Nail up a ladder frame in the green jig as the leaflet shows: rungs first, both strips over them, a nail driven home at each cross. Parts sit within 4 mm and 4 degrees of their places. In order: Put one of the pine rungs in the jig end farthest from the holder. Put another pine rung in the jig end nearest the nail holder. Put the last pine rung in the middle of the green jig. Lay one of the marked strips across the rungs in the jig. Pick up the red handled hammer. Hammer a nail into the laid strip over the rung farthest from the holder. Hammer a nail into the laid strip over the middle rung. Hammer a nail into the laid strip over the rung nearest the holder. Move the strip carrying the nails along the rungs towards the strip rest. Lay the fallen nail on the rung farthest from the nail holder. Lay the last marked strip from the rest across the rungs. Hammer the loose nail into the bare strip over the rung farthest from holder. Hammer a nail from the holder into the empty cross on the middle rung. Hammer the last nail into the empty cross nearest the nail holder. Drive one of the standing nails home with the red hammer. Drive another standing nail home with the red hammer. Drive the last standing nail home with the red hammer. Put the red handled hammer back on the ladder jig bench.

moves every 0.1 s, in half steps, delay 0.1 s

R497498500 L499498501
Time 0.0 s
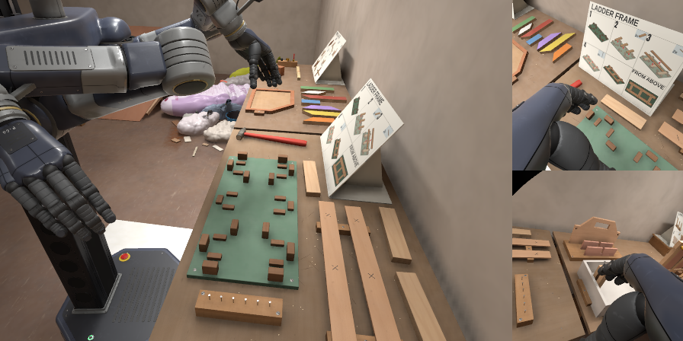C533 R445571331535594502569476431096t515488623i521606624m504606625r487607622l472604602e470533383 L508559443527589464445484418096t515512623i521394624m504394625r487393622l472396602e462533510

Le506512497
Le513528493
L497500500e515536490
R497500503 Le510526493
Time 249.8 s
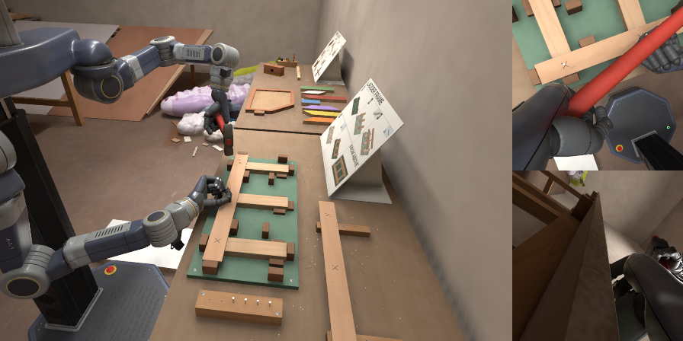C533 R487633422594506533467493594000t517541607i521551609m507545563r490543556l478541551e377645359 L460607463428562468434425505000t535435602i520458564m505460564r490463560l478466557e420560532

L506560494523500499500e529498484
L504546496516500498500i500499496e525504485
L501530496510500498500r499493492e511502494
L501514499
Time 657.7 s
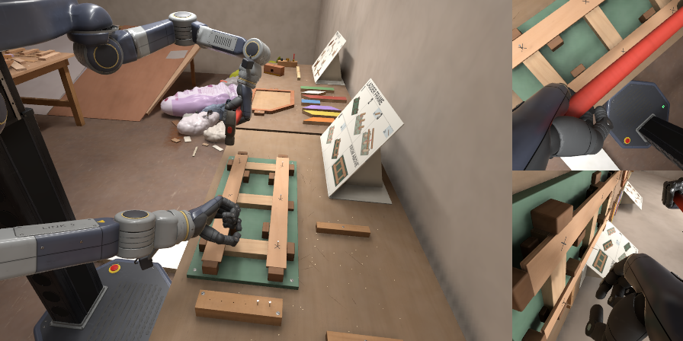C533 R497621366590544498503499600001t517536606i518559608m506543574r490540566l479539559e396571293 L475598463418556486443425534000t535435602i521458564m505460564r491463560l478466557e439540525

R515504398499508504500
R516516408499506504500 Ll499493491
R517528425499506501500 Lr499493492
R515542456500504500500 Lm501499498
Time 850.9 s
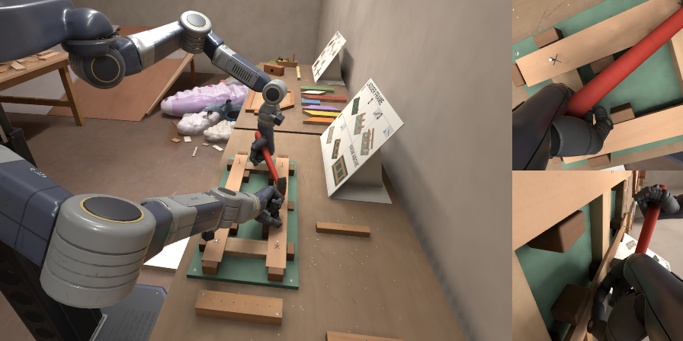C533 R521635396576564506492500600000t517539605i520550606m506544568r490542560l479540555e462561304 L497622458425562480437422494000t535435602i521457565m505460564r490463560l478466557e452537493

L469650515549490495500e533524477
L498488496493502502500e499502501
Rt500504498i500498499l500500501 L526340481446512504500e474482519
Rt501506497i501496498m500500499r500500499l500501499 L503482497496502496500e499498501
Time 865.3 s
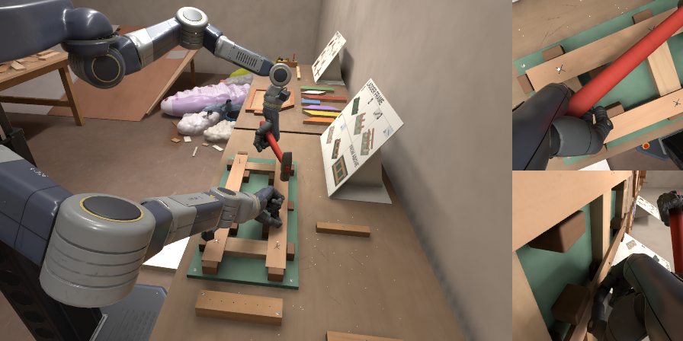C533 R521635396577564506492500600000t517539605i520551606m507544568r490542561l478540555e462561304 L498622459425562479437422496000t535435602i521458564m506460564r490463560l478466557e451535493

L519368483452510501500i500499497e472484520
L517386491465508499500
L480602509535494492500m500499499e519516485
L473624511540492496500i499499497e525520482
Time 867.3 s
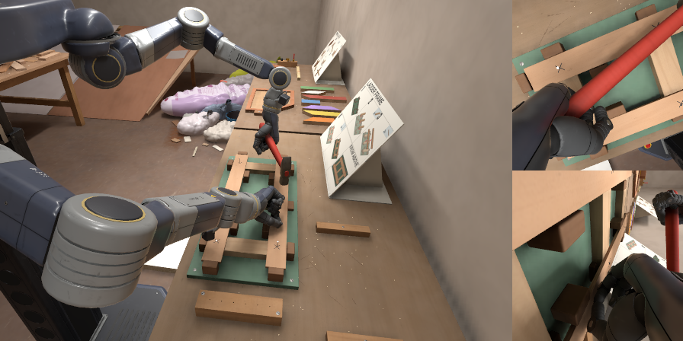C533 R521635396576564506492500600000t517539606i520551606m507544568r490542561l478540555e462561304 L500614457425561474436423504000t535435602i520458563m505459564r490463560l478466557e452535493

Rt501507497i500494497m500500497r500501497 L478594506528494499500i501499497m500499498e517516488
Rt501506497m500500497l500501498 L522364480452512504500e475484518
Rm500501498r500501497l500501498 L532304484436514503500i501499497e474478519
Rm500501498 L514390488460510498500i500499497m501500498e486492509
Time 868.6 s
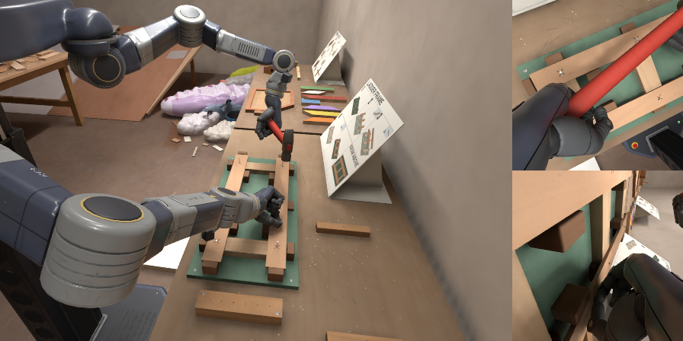C533 R521635396577564506492500600000t517540606i520551607m506544567r490542560l479541554e462561304 L500605461423556469438423513000t535435602i521458564m506460564r490463560l478466557e449534495

Rt501506497i500494498l500501498 L496486593496490493500m499499498r499493492e479506516
Rm500500497r500501497 L498486595496490493500e485514513
Rm500500498l500500498 L498488592494490494500i499499497e493518507
L498488586494492494500
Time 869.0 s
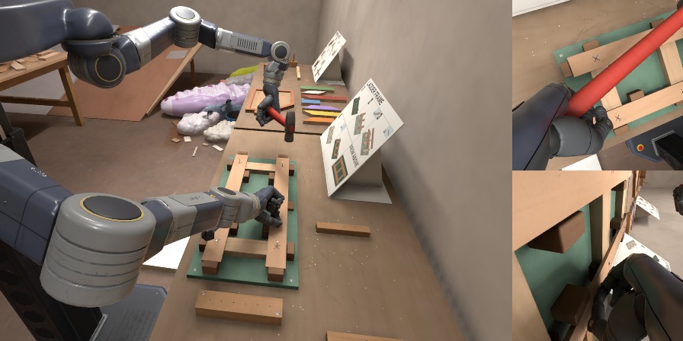C533 R521635396577564506492500600000t517540606i519550607m506545564r490543557l478542552e462561304 L501603481428558463434425510000t535435602i521458564m505460564r490463560l478466557e445536498

L497488567497494494500
Ri501495498m500501499 L498492545497496494500
Rt501502500i501499500 L499492524497498497500i500499496
Rm500500502r500499501l501500502
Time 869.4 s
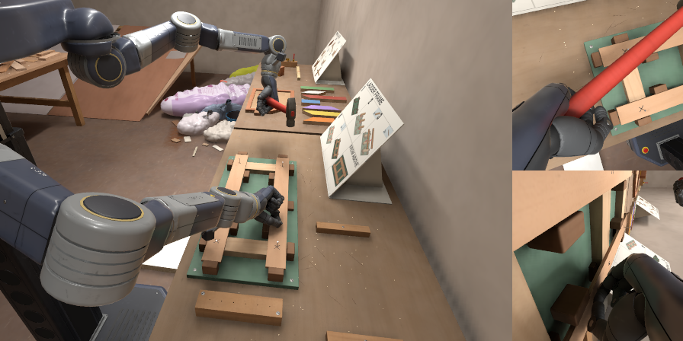C533 R521635396577564506492500600000t517540606i519550607m507545563r490543556l478541551e462561304 L501602496431559458432427507000t535435602i520458564m505460564r490463560l478466557e445539499

Rt501501499i500499500m500499504r500499503l501499502 Lm500499499
Ri500499500m500499504l501499503 Lm501499499
Rr500500502 Li501499496
Ri500499500m500499502 L496502499498498496500
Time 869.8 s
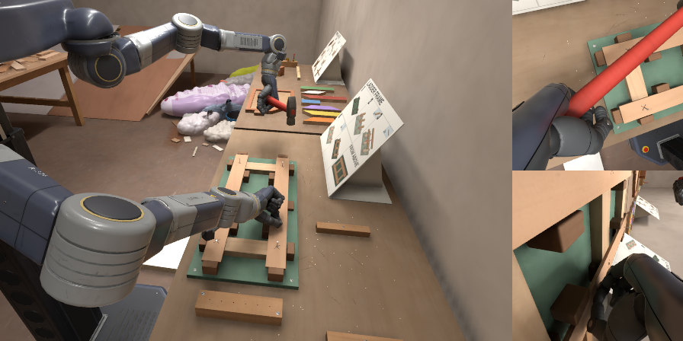C533 R521635396577564506492500600000t517539606i520550607m507544566r490542559l479541553e462561304 L501601497431559458433426507000t535435602i520458564m505460564r490463560l478466557e446540498

Ri500500499l500500501 L483560500518494504500e485502507
Ri500500499m500500501r500499501 L465632502544486512500e483508512
Ri500499500 L453672502557482516500i500499497e496520504
Rt500502499 L469606501536490506500
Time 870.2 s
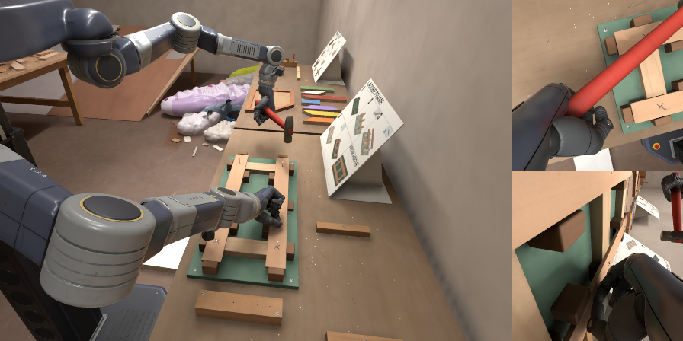C533 R521635396577564506492500600000t517539606i520551606m507544568r490542560l479540555e462561304 L497616498430562465437423490000t535435602i521458563m506460564r490463560l478466557e444540500

Rt501505498i501496499m500500499r500500499 L507462496486504492500m499499498
Rt501506497i501495498m500500497r500501498l500501498 L534356496452514484500e499484499
Rr500501497 L537350493449514484500
Rm500500497l500501498 L501482496493502496500
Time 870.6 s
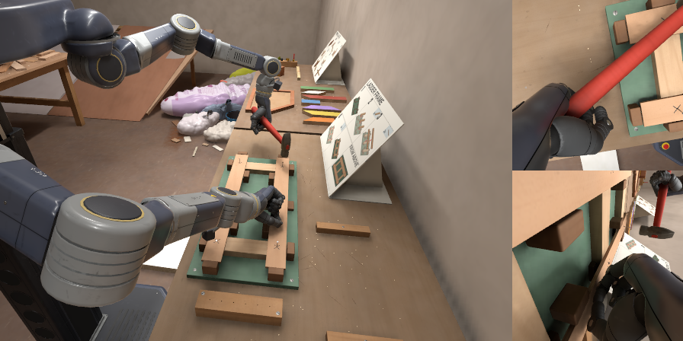C533 R521635396577564506492500600000t517540605i521550606m507544567r490541560l478541554e462561304 L497615498430562463436424492000t535435602i521458564m505460564r490463560l478466558e443540500

Rt501506498i500495498m500501498r500501498l500501498 L466620501540488510500e494512506
Rm500501498 L452670504557484516500r499493492e507522498
Rr499501498 L484554499518496504500e501510499
Rt500502499i499498500m500501498l500500499 L522406494469510489500e496488502
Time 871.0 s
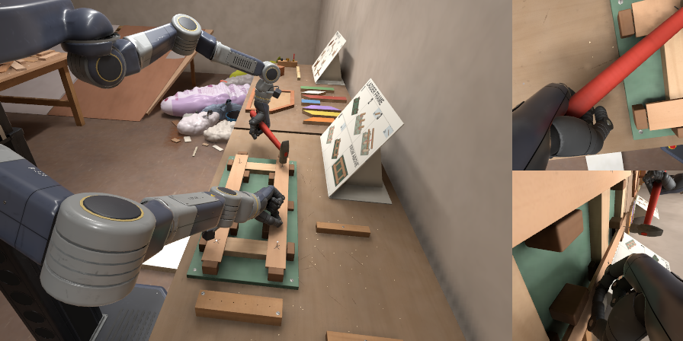C533 R521634396577564506492500600000t517540606i521550607m507545564r490543557l478542551e462561304 L493630499429564471440423476000t535435602i521459563m505460564r490463560l478466558e444542500

Rt500501499i499499500m500500501r500500501l501499501 L542328493443516484500i499499498e511484491
Rm500499503r500499502l501499502 L522406491467508488500m501499498l500493490
Rm500499504r500499503l501499503 L480564500521494504500
Rm500499503 L453670505556484517500e506526500
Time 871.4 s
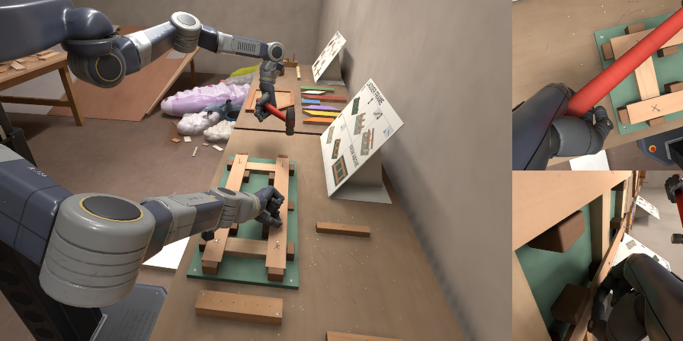C533 R521635396577564506492500600000t517539606i519551607m507545564r490542557l478541552e462561304 L499609497431561461434425499000t535435602i520458563m505460564r490463560l478466558e444539500

Rt501501499i501499500m500500502r500499502 L469616504538490509500i500499497
Rl500499501 L508460497486504492500
Rm500500501 L534348496450514486500i501498498e499482499
L531366494456512488500r500493492
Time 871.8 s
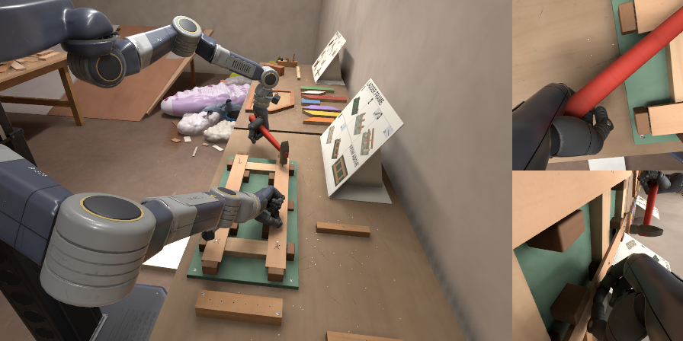C533 R521635396577564506492500600000t517539606i520550607m507544567r490541560l478540554e462561304 L495626499430564468438423482000t535435602i520458564m506459564r490463560l478466557e443542501

L496510496504500498500l499493490
L462642502547486512500m499499498e500518503
L458652504550486514500r499493492
L496510499503500500500
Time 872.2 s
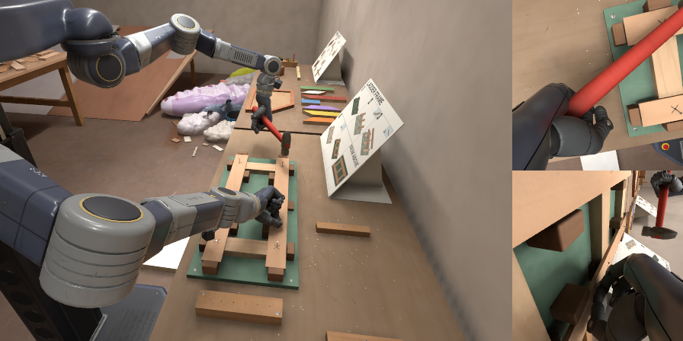C533 R521635396577564506492500600000t517539606i520551607m507544568r490541560l478540555e462561304 L495625499430564468439423482000t535435602i521458564m506460564r491463560l478466557e444541500

L531374494459512488500m500499499r499493493l500494490e494484500
L541332492446516484500e514482491
L513448493484504493500r499493492l500493490e504492496
L470606502536488509500e497512503
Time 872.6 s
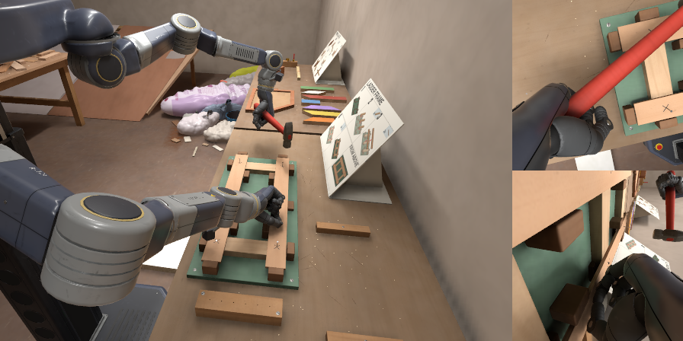C533 R521635396577564506492500600000t517539606i520550606m507544568r490541560l478540555e462561304 L499611498431561461435424498000t535435602i521457564m505459564r490463560l478466557e444540500

L449678507558484517500i500499497e511530497
L482560502520496502500
L522402494467510488500t500499500
L544324492443516484500e510484493
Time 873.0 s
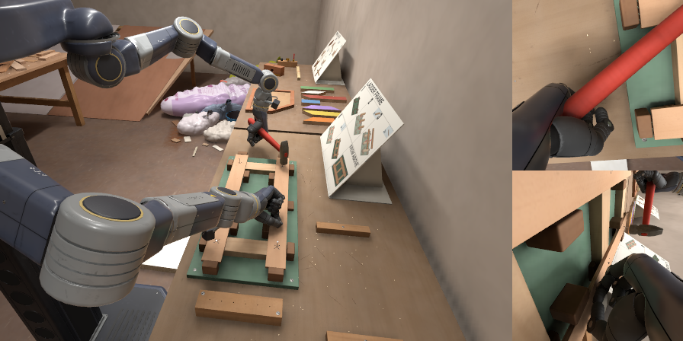C533 R521635396577564506492500600000t517539606i520550607m507544568r490541560l478540555e462561304 L493631499430565470439424478000t535436602i521458563m505459564r490464559l478466558e444542500

L521416492473508491500e508492494
L477578501527492506500r500493493e499508501
L449678507558482517500m501500498e510528498
L473590502530492506500
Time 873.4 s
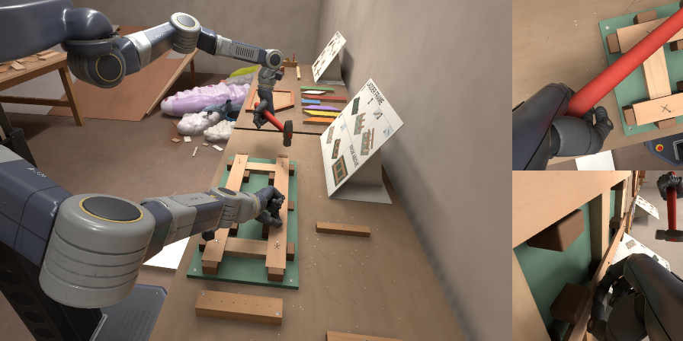C533 R521635396577564506492500600000t517539606i520551607m507544568r490541560l478540555e462561304 L496619498430563466437423488000t535435602i521458563m505459564r490463560l478466557e444541500

L515428495476508491500r499493493
L542332493445516486500i500499498e504484493
L528388494463510490500
L486546497517496502500m499499499
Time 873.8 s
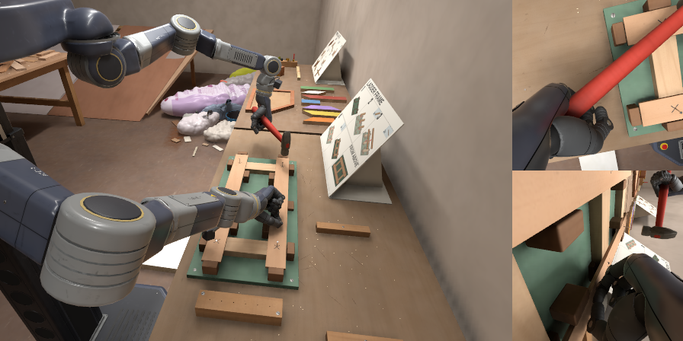C533 R521635396577564506492500600000t517539606i520550606m507544568r490541560l478540555e462561304 L498614498431561462436424495000t535435602i521458564m506460564r490463560l478466557e444540500

L453664505555484514500e504522501
L466618504540488510500
L510460496486504495500
L537346493450514486500e497484500
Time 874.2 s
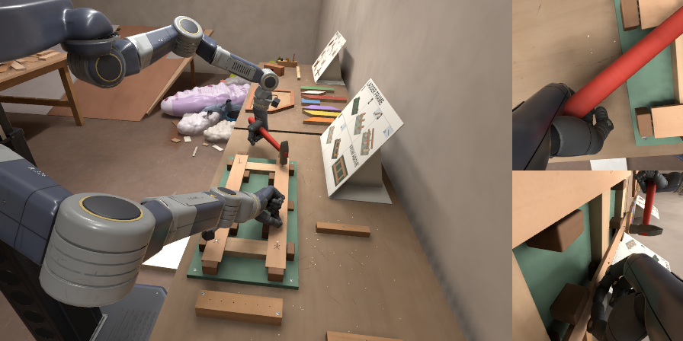C533 R521635396577564506492500600000t517539606i520550607m507544568r490541560l478540555e462561304 L493632499430565471440424476000t535436603i521458563m505460564r490464560l478465558e444542500

L534364494457512487500i500499498e511484491
L494512497506500500500m500499498e501500499
L459644502548486513500e503522503
L460642504547486512500e510528498
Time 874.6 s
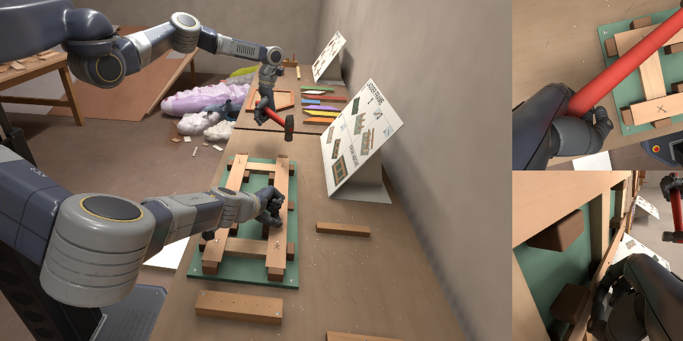C533 R521635396577564506492500600000t517539606i520551607m507544568r490541560l478540555e462561304 L498616498431562464436424492000t535435602i521458564m505460564r490463560l478466557e444540500

L501492499497500497500
Rt500502499 L532360495454512487500l500494489e497480500
L544324492443516484500e518482487
L528384491460512487500m501500498e518496487
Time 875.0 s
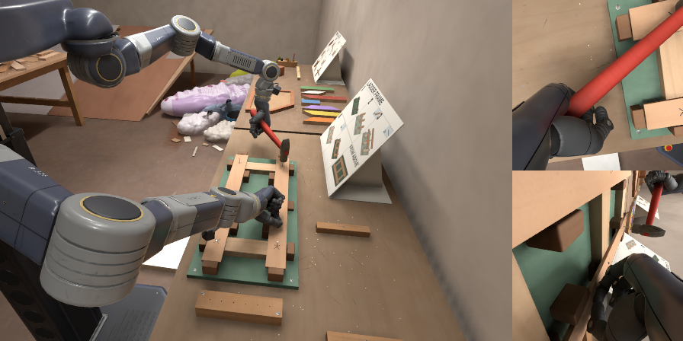C533 R521635396577564506492500600000t517539606i520550606m507544568r490541560l478540555e462561304 L496619498430562464437423489000t535435602i521458564m505459564r490463560l478466557e443541500

L506458494
Li500499497
hold
Lm500499498
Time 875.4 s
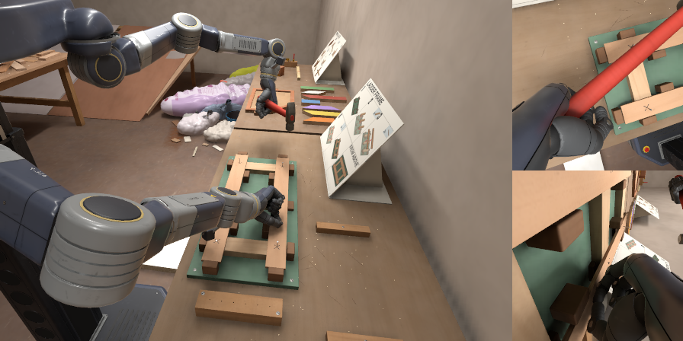C533 R521635396577564506492500600000t517539605i520550607m507544568r490541560l478540555e462561304 L500605497431559458433426505000t535435602i521458564m506460564r490463560l478466557e445540499

hold
L496494496l500493490
L488490489494494500500i500500496m499499498
L483488483492488503500
L483488483492488503500
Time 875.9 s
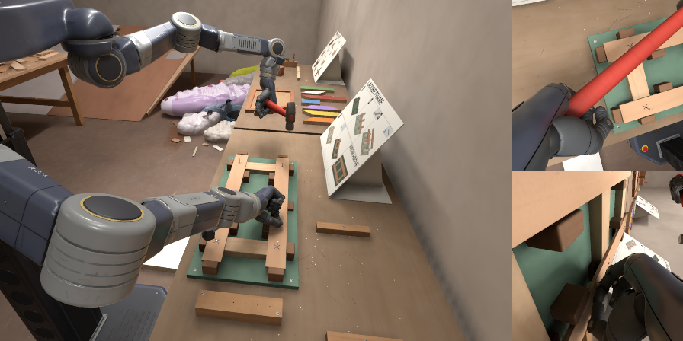C533 R521635396577564506492500600000t517539605i520550606m507544568r490541560l478540555e462561304 L499604496431558456434425504000t535435602i521458564m506460564r490463560l478466557e444539499

L486488486493492502500
L491492492494496500500
hold
hold
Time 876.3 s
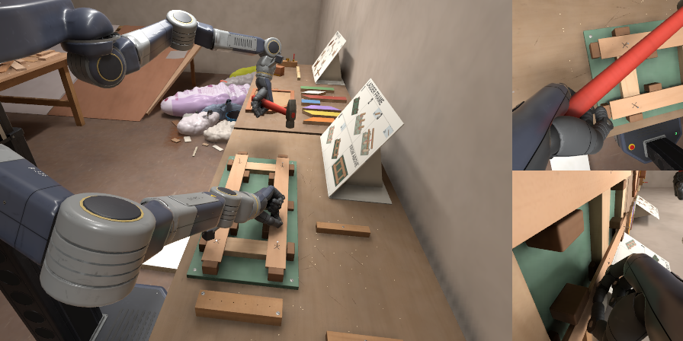C533 R521635396577564506492500600000t517539605i520550607m507544568r490541560l478540555e462561304 L496602493432554450437422503000t535435602i521458564m505460564r490463560l478466557e441538501

L482618513541496503500m500499498e500512503
L465724528579494509500e511530497
L482586510528500502500e501516501
L524360478449504487500e487482505
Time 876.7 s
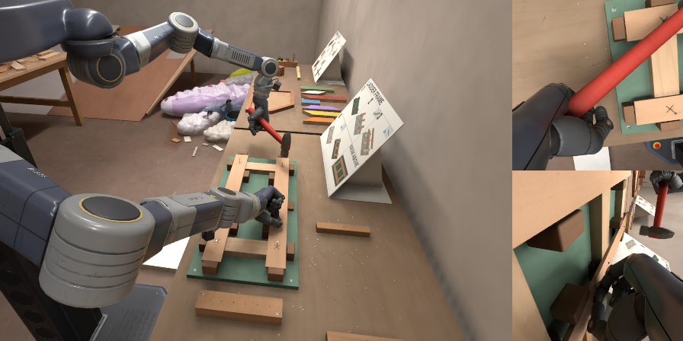C533 R521635396577564506492500600000t517539605i520551607m507544568r490541560l478540555e462561304 L493627497430563466441422477000t535435602i521459563m505460564r490463560l478466557e443541501

L512406490470502491500i501498497e492484503
L479612513542498502500m501499498e513516495
L475622515541498506500l500493490
L514416486467504494500
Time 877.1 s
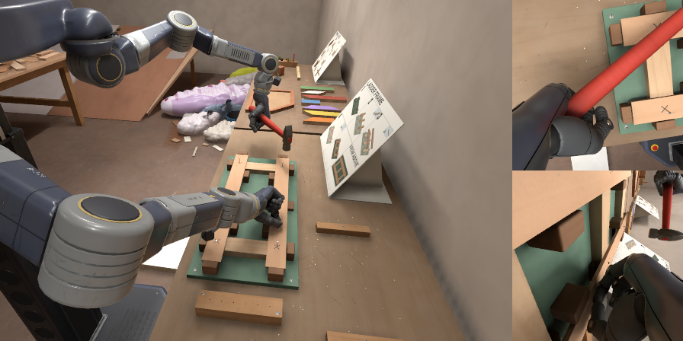C533 R521634396577564506492500600000t517539605i520551607m507544568r490541560l478540555e462561304 L493625497431563464440423479000t535435602i521458563m505460564r490463560l478466557e442540501

L518368484455502493500m500498499e490486504
L490544504518498498500e506500497
L472650518551496507500i499499497e520522491
L498490496493502499500r499493492e499504501
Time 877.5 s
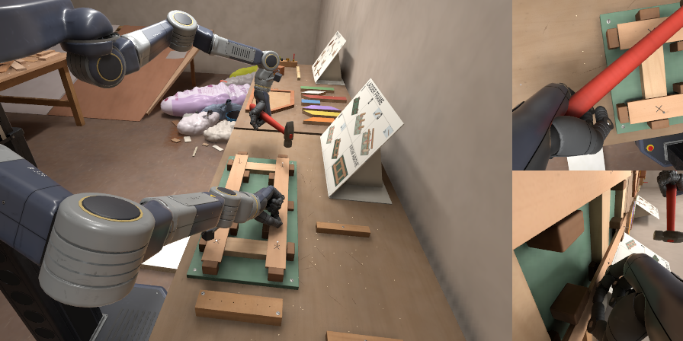C533 R521634396577564506492500600000t517539605i520551607m507544568r490541560l478540555e462561304 L494621497432563462439423482000t535435602i521458563m506460564r490463560l478466557e441539501

L525340480443506490500e487484505
L504460496490502496500i500499497e497494500
L472650518555496506500m499500497l500493491e521524492
L483574506524498504500e510514498
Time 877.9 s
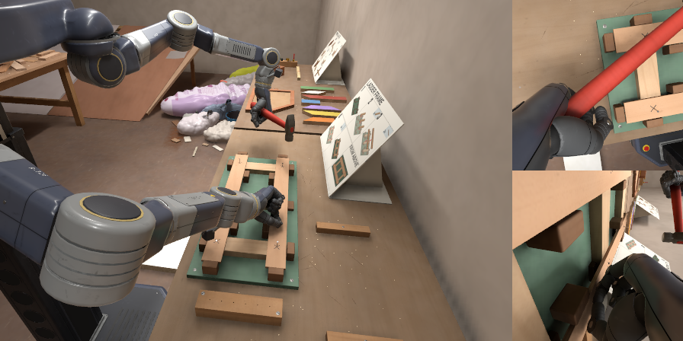C533 R521635396577564506492500600000t517539605i520550607m507544568r490541560l478540555e462561304 L495616496432561459438423488000t535435602i520458563m506459564r490463560l478466557e441539501

L524360478449504490500e490482504
L517388488463504492500
L485590510534500502500e510518496
L473634513545496507500e515526495
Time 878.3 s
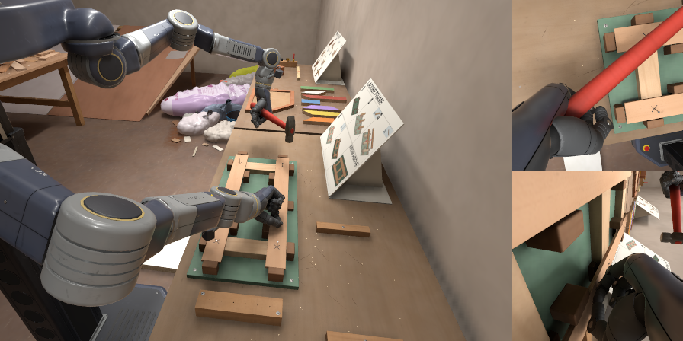C533 R521635396577564506492500600000t517539605i520550607m507544568r490541560l478540555e462561304 L496613495432560457437423491000t535435602i520458563m505460564r490463560l478466558e441538501

L508444488477502495500e494494503
L522348483446504490500e487482505
L499500499503500497500e503502500
L472656518555496509500m501499498e520528491
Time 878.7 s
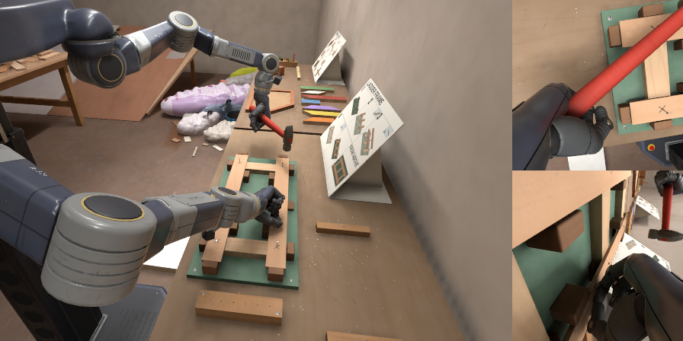C533 R521635396577564506492500600000t517539605i520550606m507544568r490541560l478540555e462561304 L496613495432559456438422492000t535435602i521458564m505460564r490463560l478466558e441539501

L492536500510500501500e507508498
L525342477443506490500l499493490e487482505
Ri500501501 L511420491476502493500m500499499e493486502
L476630516548498505500e515520493
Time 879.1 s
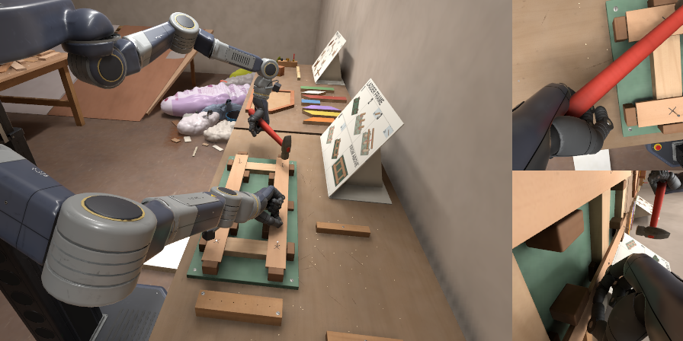C533 R521635396576564506492500600000t517539605i520550606m507544568r490541560l478540555e462561304 L495615495431559457439421490000t535435602i521457564m506460564r490463560l478466557e441539501

L478608512536498506500m500498499l500493490e513520495
L518396481460504492500e489486503
L519364483453504491500r499493493
L492546503518500498500i500499496
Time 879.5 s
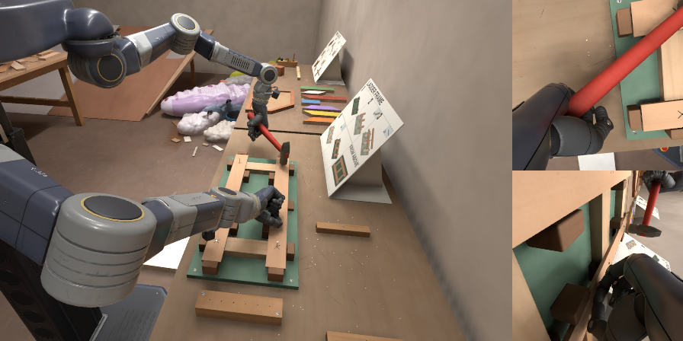C533 R521635396576564506492500600000t517539605i520550606m507544568r490541560l478540555e462561304 L494620496431560460440421486000t535435602i521457564m506459565r490463560l478466557e442540501

L472650518552496506500e517526494
L501490496493502499500m499499498e506498497
L525338480443504490500e490480504
L504458493490500496500e497496503
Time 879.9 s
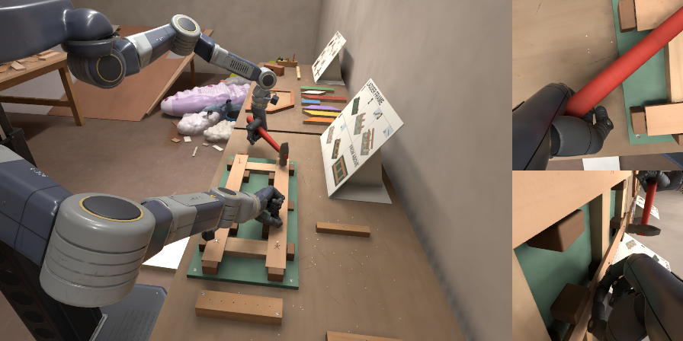C533 R521635396577564506492500600000t517539605i520550606m507544568r490541560l478540555e462561304 L493625497431562463440422482000t535435602i521457564m506459565r490463560l478466557e442541501

L472650518554496507500m500500498e520526491
L483574506523500505500m500500498e510514496
Ri500499500 L524360478449506490500e487482505
L517388485464504491500e489486506
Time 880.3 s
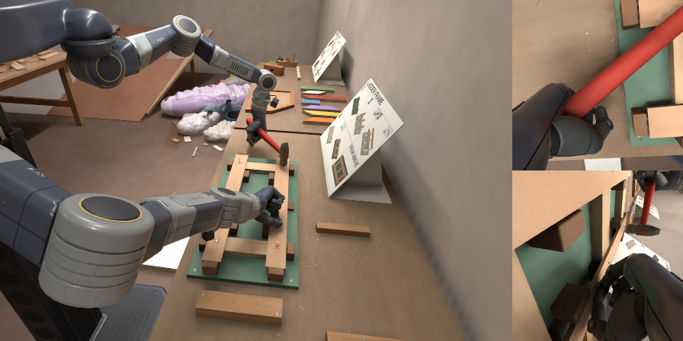C533 R521635396577564506492500600000t517539605i520550606m507544568r490541560l478540555e462561304 L493629497431563466440423478000t535435602i520458564m505459564r490463560l478466558e443541501

L483590509534498502500e513516495
L475634515545496507500i501499497e517526494
L510442490477502495500e494494503
L522346480446504490500m501499498e487478505
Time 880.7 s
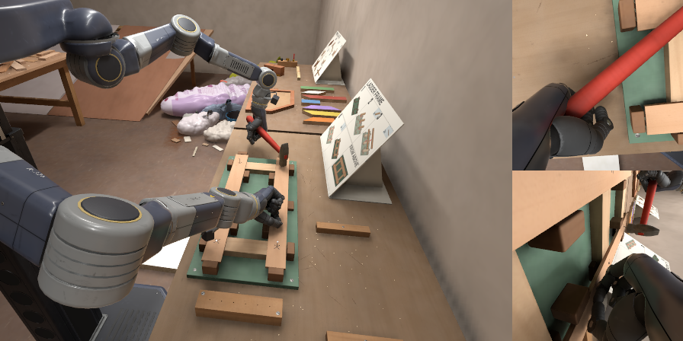C533 R521635396577564506492500600000t517539605i520550606m507544568r490541560l478540555e462561304 L493631497431564467440424476000t535435602i521458563m505460564r490463560l478466557e443542501

L499500499503502497500m501499498e503496497
L472656518555498509500i500499497e521528490
L492534500509500503500e504510498
L526342475443504490500i499498497m500498499e487480505
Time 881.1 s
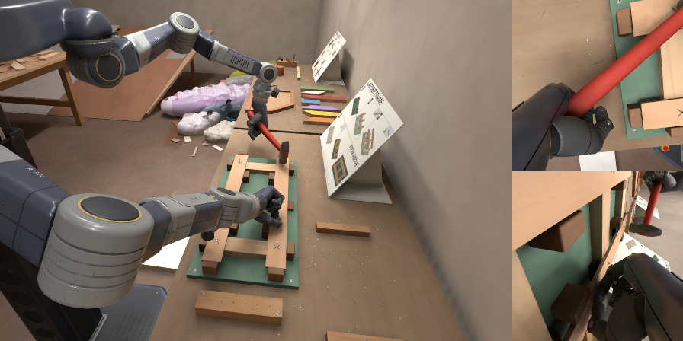C533 R521635396577564506492500600000t517539605i520551606m507544568r490541560l478540555e462561304 L492631498430564468441423475000t535435602i521458563m506460564r490463560l478466557e443542500

L511422491476502493500e492490503
L476630516548498505500e515522493
L478608512536498506500e514518494
L518396481460504492500i500499497m499499498e490490504
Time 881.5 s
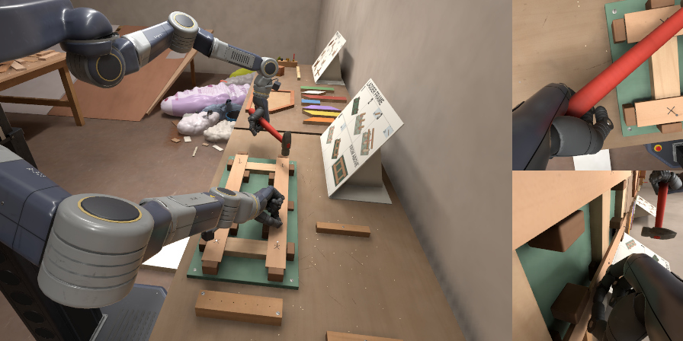C533 R521635396577564506492500600000t517539605i520551607m507544568r490541560l478540555e462561304 L493628498431564466440423477000t535435602i520458563m506460564r490463560l478466557e443541501

L519362483453504491500e486484506
L490544504518500498500e506502497
L472650518552496506500
L500490494494500500500r500493492
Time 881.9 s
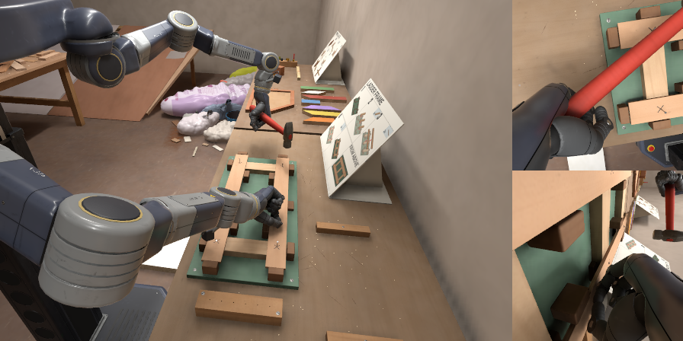C533 R521635396577564506492500600000t517539605i520551607m507544568r490541560l478540555e462561304 L494622497432563462439423483000t535435602i520458563m505460564r490463560l478466557e442539501

L529318475435504490500e489482503
L524338478445506489500i501499497e500480497
L507434487474504492500r499493492
L500486494
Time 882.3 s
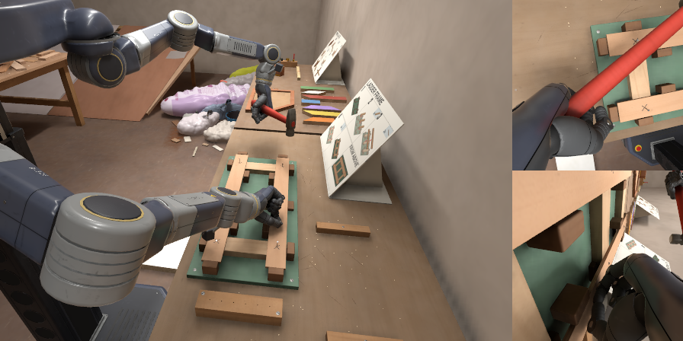C533 R521635396577564506492500600000t517539605i520550606m507544568r490541560l478540555e462561304 L497606494433556452437423499000t535435602i521458564m505459564r491463560l478466557e441538501

hold
Lm501499498
Rt501501500 Ll499493491
Li500499497
L497494500500496497500
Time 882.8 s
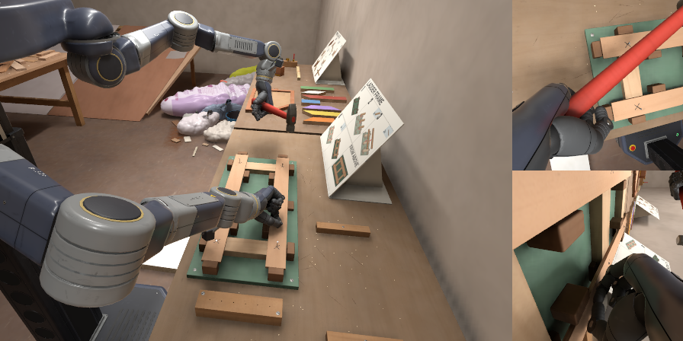C533 R521635396577564506492500600000t517539605i520550606m507544568r490541560l478540555e462561304 L497605494432554450437422502000t535435602i521458564m506459564r490463560l478466557e442539501

L497494500500492497500m500500498
L497494500500492497500
hold
L497494497498498496500i500499496l500493491
